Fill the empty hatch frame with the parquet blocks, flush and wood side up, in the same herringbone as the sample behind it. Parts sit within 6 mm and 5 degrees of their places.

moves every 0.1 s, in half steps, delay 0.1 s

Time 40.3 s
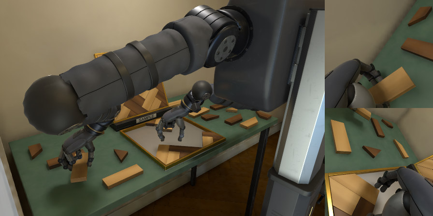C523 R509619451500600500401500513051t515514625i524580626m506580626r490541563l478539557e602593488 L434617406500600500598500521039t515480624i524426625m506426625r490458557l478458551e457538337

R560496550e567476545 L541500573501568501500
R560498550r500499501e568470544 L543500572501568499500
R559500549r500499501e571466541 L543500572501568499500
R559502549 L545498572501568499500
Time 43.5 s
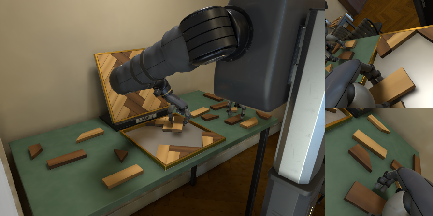C523 R593626521500600500439500579051t515514625i524580626m506580626r490540566l479539559e666523514 L519624495499600500401499513039t514480624i524426625m506426625r490457555l478458551e470555431

R499522499t500504500i500495500m500495500 L499512499
R499524499t500512500i500488500m500487500 L499514499
R500522500t500512500i500488500 L499512499
Rt500502499i500499499m500500499 L497506500
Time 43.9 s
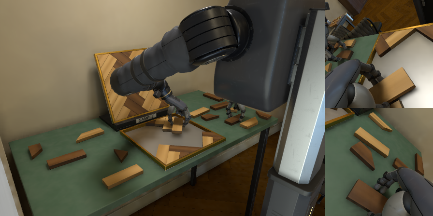C523 R593630521500600500439500579042t515518625i524574626m506574626r490540566l479539559e667527513 L519626495500600500401500513039t514480624i524426625m506426625r490457555l478458551e470556431

R501506499t501508498i499499499m500499498r500500498l500500499 L496502502t500489498i500505499m500506498
Rt502514497i499496498m500496497r500500497l500500497 L499500501t500496500i500502500m500502500
Rt502514498i499494499m500494498r500500497 Lt500501500i500499500m500499500
R500496500t501515497i499492498m500492498r500500497l501501497 Lt500502500i500498500m500498500
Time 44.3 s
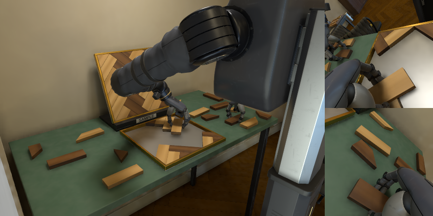C523 R593631521500600500439500579040t515519624i524574625m506574625r490540564l479539558e667529512 L518627495500600500401499513040t514481624i524426625m506426625r490457555l478458551e471556431

R500488500i499492499r500500497 Lt500503500i500496500m500497500
R500476500r500500497l501501498 L500492500t500504500i500496500m500496500
R499466499r500500497l500500498 L500486497t501503500r500502504l500502504
R487458491 L494478489l500501503
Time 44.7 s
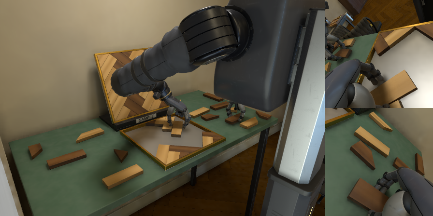C523 R593630521500600500439500579039t515519624i524574625m507573625r490540561l479540555e667526513 L518627495499600500401499513046t513484624i524423625m506423626r490457555l478458551e470556431

R469456477r500501497l500500498 L485472475t501501500r500502507l501502506
R439458457500492500500 L474470460r500500504l501500503
R413462441500480500500 L467472445r500500504l500500503e451482450
R397476440500460500500r500501499l500501499e488598486 L459476432l500500502e449482437
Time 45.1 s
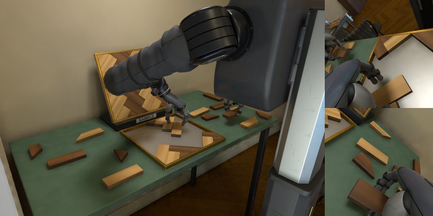C523 R589621518500600500438500579039t515519624i524573625m507573625r490540558l479540553e666526514 L516622492499600500401499513050t514486624i524421625m506420626r490459562l478460556e465554426

R392490446500444500500e470598494 L455482425r500500502e452484428
R388498454500436500500 L453492424r500500502e457488425
R386500458500434500500r499501499l500501499 L453498424l501500501e464492424
R385500465499432501500 L453500424499500499500r500501501e469490422
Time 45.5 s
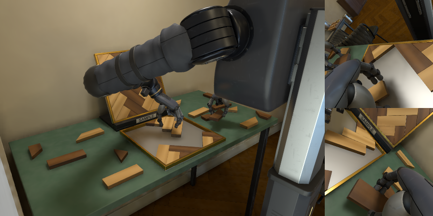C523 R564617505501600500414501551039t515519624i523573625m507573625r490541557l478541551e661547512 L506617475499600501401499513051t515486624i524421625m506420626r490459565l478460558e454550411

R384498472499432501500 L453500424e473486423
R383500479501434501500 L453502424499504499500l500501501e477484427
R382500484501434501500 L453502424499508499500
R379500489500434500500 L453500424500516500500
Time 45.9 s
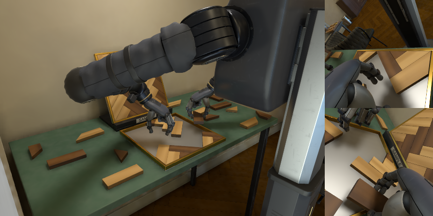C523 R539617499501600500400501504039t515519624i523573625m507573625r490542556l478542551e640561518 L496617459500600501401500514051t515486624i524421625m506420626r490460566l479461559e448548395

R379498495499434501500 L453500424499522501500
R381498499499434501500 L453500424499532501500
R381498502500434500500 L456502424497540500500
R381498505500434500500 L455506425499544499500
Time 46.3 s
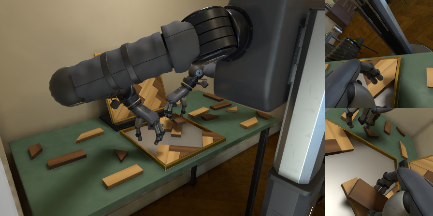C523 R513617497501600500410501456039t515519624i523573625m507573625r490542556l478542551e611564525 L486617443500600501404499530051t515486624i524421625m506420626r490460566l479461560e446544382

R386498506500434503500 L453510424500544500500e496480466
R414500505500434503500 L454518423499544501500e496480466
R446502505500434503500 L455522425499542501500
R479516505500436500500 L459524432500540500500
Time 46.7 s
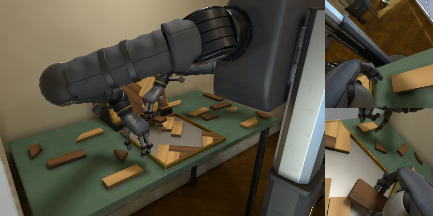C523 R492617498500600500436500423039t515519624i523573625m507573625r490542556l478542551e580561522 L477619428500600501417500555051t515486624i524421625m506420626r490460566l479461560e445541374

R494528503500438500500 L465524441500534500500
R501532501501452501500 L474524454499526501500
R501526501501470501500 L482520470499518501500
R501516501501486501500 L492512485
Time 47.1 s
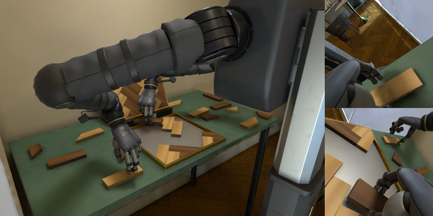C523 R487622498500600500480500402039t515519624i523573625m507573625r490542556l478542551e564558514 L468625414500600501436500577051t515486624i524421625m506420626r490460566l479461560e445540368

hold
R501500501500500500500
hold
hold
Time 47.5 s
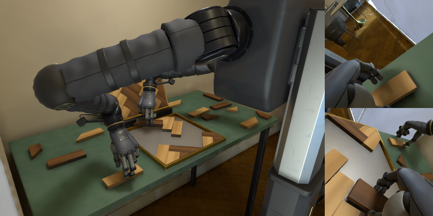C523 R487624499500600500487500401039t515519624i523573625m507573625r490542556l478542551e562558513 L467626412500600500439500579051t515486624i524421625m506420626r490460566l479461560e446540367

R500506500 L499510499
R500512500 L499522499500502500500t500496500i500504500m500505500
R501514499 L501526499t500488500i500512500m500513500
R501512499 L503520500500500500500t500488500
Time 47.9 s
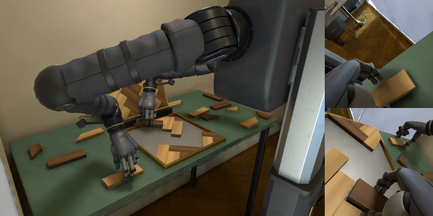C523 R487625499500600500487500401039t515519624i523573625m507573625r490542556l478542551e562559512 L467628411500600500439500580049t515485624i524422625m506422626r490460566l479461560e446541368

R503508503 L501512499t501498500i500499500m500500499l500500499
R504502504t501511498i500494499m499495499r500501500 L500506500t501492498i499500499m500501498r500500498l500499498
R503500503t500504500i500498500m500498500 Lt502486497i499503499m500503498r500500497l501500497
R500502500t500499500i500501500m500501500r500499500 L500500500t501486497i499505499m500505498r500500497l501499497
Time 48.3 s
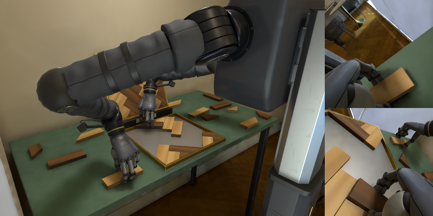C523 R488627499500600500487500401039t515519624i524573625m507574625r490542556l478542551e562559512 L467631411500600500439500580041t515482625i524426625m506426625r490460565l478461559e446542368

Rt500498500i500502500m500502500r500499500 L500494500t501486498i499508499m500508498r500500497
R499498499t500497500i500503500m500503500 L500488500r500500497l501499498
R500492500t500496500i500504500m500504500 L500476500r500500497l500500498
R503484503500502500500t500497500i500504500m500504500r500499502l500498504 L503466500r500500497l500500498
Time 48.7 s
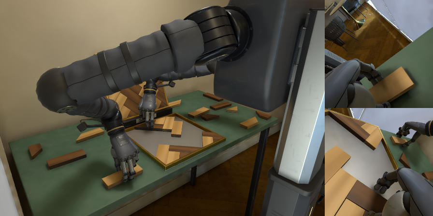C523 R488627499500600500487500401044t515517624i524576626m507576625r490542556l478542551e562560512 L467630411500600500439500580039t515481624i523426625m507426625r490460562l479460556e446542368

R515472511500510500500r500499506l500499503 L515462498500496500500
R531464520500520500500r500499505l501498506 L532462497500492500500t501485497r500499497l500499498
R558462540500540500500l501500503 L559464495500488500500
R584466559500558500500r500500502l500500503e641502565 L582468497500484500500e500492492
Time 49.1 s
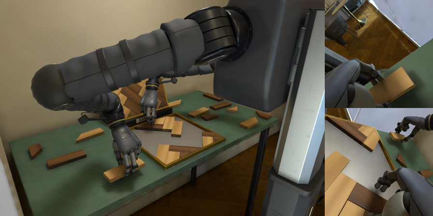C523 R490622501500600500479500402051t514514624i524579626m507580625r490540561l478540555e568559517 L470623411500600500437500578039t515481624i523426625m507427625r490460558l479460553e446539365

R598480568500568500500r500500502l500500502e656498555 L599474502500480500500i500507499r500499499l500499499
R598492568499568501500r500500502e653496535 L605480507500478500500
R595500566497568500500r500500502e645492520 L607492511499478499500
R595500565499568499500r500500502l501500501 L603498518499476499500r499499499l500500499
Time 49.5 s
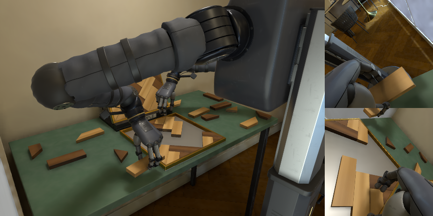C523 R510617515500600501438500422051t515514624i524579626m507580625r490540563l478540558e599559528 L490617411499600500427499569039t515481624i524426625m507426625r490458557l478458552e446539365

R595500565500568500500r500500502 L600500530501476499500
R596500567500566500500l500499501 L597498543501478499500
R596500567500566500500l500499501 L590500556500478500500
R595500568500568500500 L583500566500476500500
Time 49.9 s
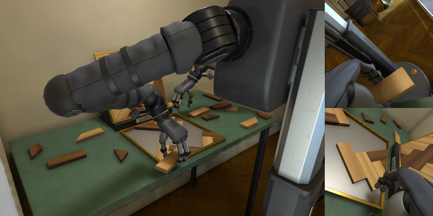C523 R530617528500600500408500461051t515514624i524579626m507580625r490540566l479540559e628554528 L511617417500600500417500555039t515481624i524426625m507426625r490458556l478458551e447548375

R593502567500568500500 L571500576501476499500e520534581
R593500567499568499500 L560498585501478499500
R595500565499568499500 L550498593501478499500
R595502568500568500500 L544500597501476499500
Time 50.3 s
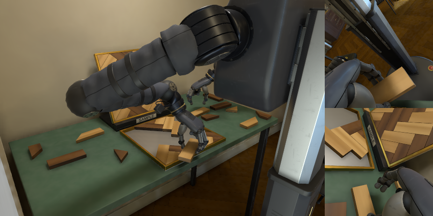C523 R550617543500600500401500511051t515514624i524579626m507580625r490540566l479539560e647544524 L527617433500600500409500541039t515481624i524426625m507426625r490458556l478458551e452556392

R596508567500568500500 L535506600500476500500
R595514566500568500500 L527512601500478500500
R593526567500568500500 L521518595501480499500
R589536566500566500500 L515524587503480500500
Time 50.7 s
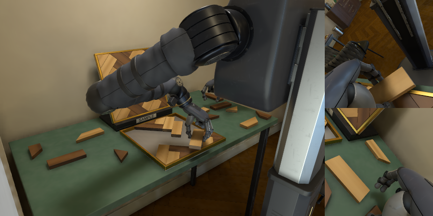C523 R571619557500600500418500557051t515514624i524579626m507580625r490540566l479539560e658535519 L535618454500600499403500525039t515481624i524426625m507426625r490458556l478458551e459561408

R567536548500550500500 L508524568501486501500
R542528528500532500500 L503520544501490501500
R519516512500516500500 L501512520
R504504504
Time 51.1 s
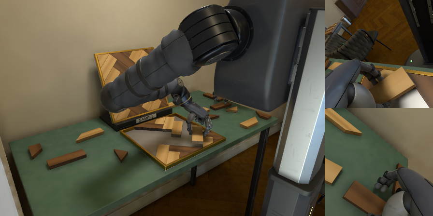C523 R586626568500600500444500583051t515514624i524579626m507580625r490540566l479539560e661534517 L538623469500600499401500514039t515481624i524426625m507426625r490458556l478458551e465564416

L499500499
hold
R500502500
R500512500 L500506500
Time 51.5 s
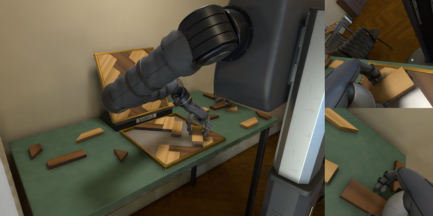C523 R586626568500600500446500584051t515514624i524579626m507580625r490540566l479539560e661535517 L537624470500600500401500513039t515481624i524426625m507426625r490458556l478458551e466564416

R500522500t500504500i500496500m500496500 L501512499500502500500
R499524499t500512500i500488500m500488500 L501512499
R499520499t500512500i500488500m500488500 L500510500
R501512499t501502500i500499500m500499500 L501506499
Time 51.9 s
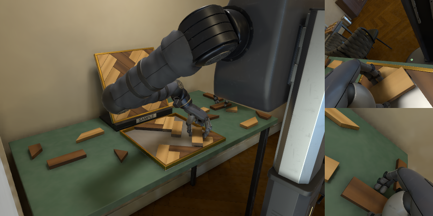C523 R586630568500600500446500584042t515518624i524575626m507575626r490540566l479539560e660538517 L538626470500600500401500514039t515481624i524426625m507426625r490458556l478458551e466565416

Rt502508498i499499498m499499498r500500498l500500498 Lt500489498i499505499m499505499r500499500
R501506499t502514497i499496498m499497497r500500497l501500497 L501500499t500496500i500502500m500502500r500499500
R500502500t501514498i499494499m500494498r500500497 L500502500t500501500i500499500m500499500r500501500
R500496500t501514498i499492499m500493499r500500497l501501497 Lt500502500i500498500m500498500r500501500
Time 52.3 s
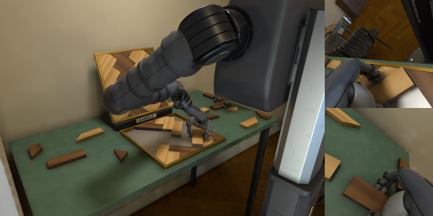C523 R586631568500600500446500584040t515519624i524574625m506574625r490540565l478539559e660539517 L538627470500600500401500514040t515481624i524426625m506426625r490457556l478458551e467565416

R500490500r500500497 L500500500t500503500i500497500m500497500
R500476500r500500497l500500498 L500492500t500504500i500496500m500496500
R499464499500498500500r500500497l500500498 L497484500i500496500m500496500r500501504l501501503
R491456486501490499500 L482472499500492500500l500501503
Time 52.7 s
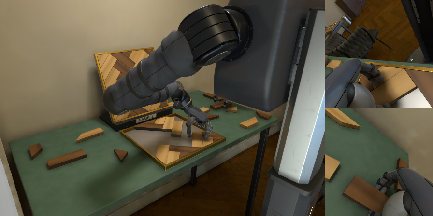C523 R586630568500600500446500584039t515520624i523574625m506574625r490540561l479540555e660537517 L538627470500600500401500514046t515484625i524423626m507423626r490458556l478458551e467565416

R479456467500480500500m500493498r500501497l500501498 L460464499500480500500r500501507l501502506e466476472
R456456438500460500500 L422462499501460499500l500501503e449470440
R438460411500442500500 L387466499501444499500r500500504e441468410
R431476395500432500500r500501499l500501499 L368480495500436500500r500500502l500500502
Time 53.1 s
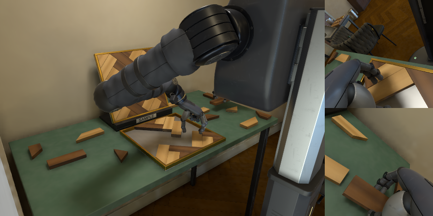C523 R582620561500600500433500574039t515520624i523574625m507574625r490541557l478540552e662530517 L529620470500600500400500499051t515486625i524420626m507420626r490460563l478461556e460561409

R431490395500432500500 L368494493500436500500r500500502
R431500395499432501500 L371500490500436500500
R432502397499432501500t500514497r499501499 L372500488500436500500l501500502
R431500395500432500500e462542517 L372500485500436500500
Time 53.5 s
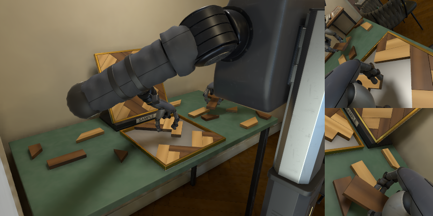C523 R567617539500600500406500533039t515519624i523574625m507574625r490542556l478541551e660533518 L501617469500600500412500453052t515487625i524420626m507420626r490460566l478461558e451555388

R429498397500432500500 L370502478500434500500
R429498397500430500500 L372502474500434500500
R432500397500430500500 L376502470499436501500e496468434
R432500397500432500500 L377500465499436501500e498466441
